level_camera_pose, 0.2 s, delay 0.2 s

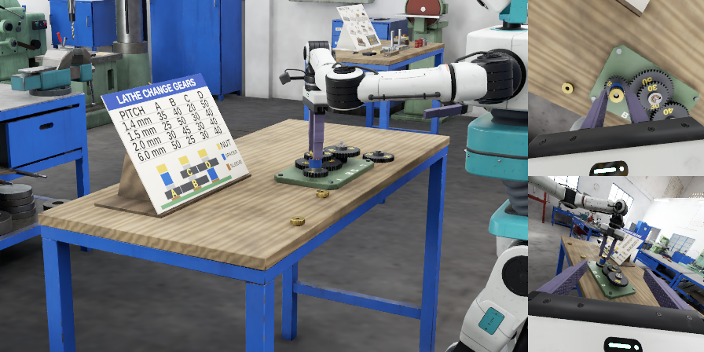R 422 405 2276, -90 7 -44, -44 -22 87, 128. L 138 498 2087, 0 100 0, -17 0 99, 39. Base. Camera 1441, 0 26 97, 100 0 0
R606601819410507456456478587128 L534625772500600500483500599039 B500500500

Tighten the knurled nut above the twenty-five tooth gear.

L534625772500600500433500574020
